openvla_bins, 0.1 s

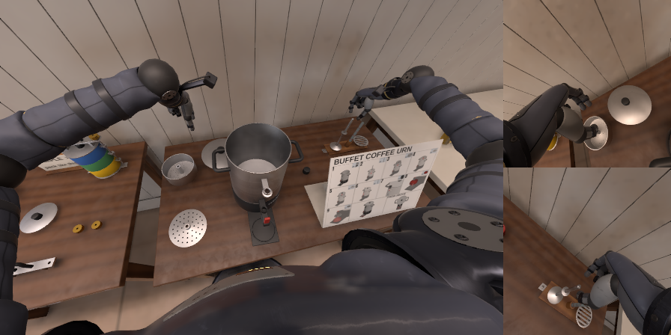R 439 -230 711, 0 56 83, -33 -78 53, 20, tips 15 22 125, 16 70 125, 6 44 74, -10 40 66, -21 39 60. L -202 -153 557, 0 56 83, 30 79 -53, 39, tips 15 -20 124, 23 -73 125, 6 -74 125, -10 -40 65, -21 -39 59. Base. Camera 1428, 0 -56 -83

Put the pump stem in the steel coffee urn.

128 128 128 128 128 128 50 128 130 128 128 128 128 128 128 128 128 128 128 128 128 128 116 136 139 128 128 127 111 128 128 128 128 128 128 128 128 128 128 128 128 128 128 128 128 128 128
